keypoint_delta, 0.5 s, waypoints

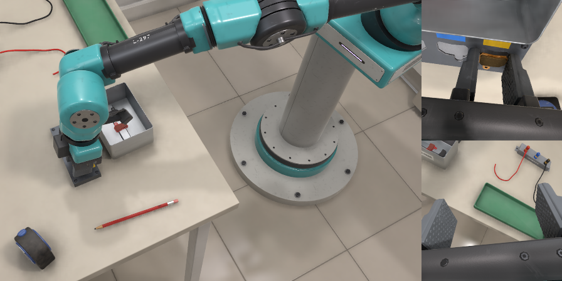R -64 614 880, -66 45 -60, -75 -45 48, 94. L -206 841 467, -18 98 -9, 48 0 -88, 29. Camera 873, 7 84 54, 100 -8 0

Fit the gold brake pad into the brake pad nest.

L500503500505499491495499509
